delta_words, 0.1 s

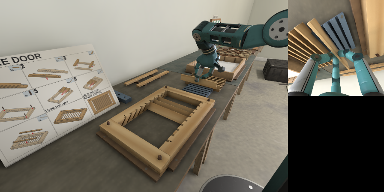R 283 283 697, -12 95 29, -98 -16 13, 2, tips 0 -7 151, 12 7 152, -6 3 151. Base. Camera 357, -1 48 88, 100 2 0

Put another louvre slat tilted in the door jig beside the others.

R left 26 up 5 near 23 tipnear 7 ccw 1 tipleft 7 close 1t500511493i481489488m516490488 B500500500
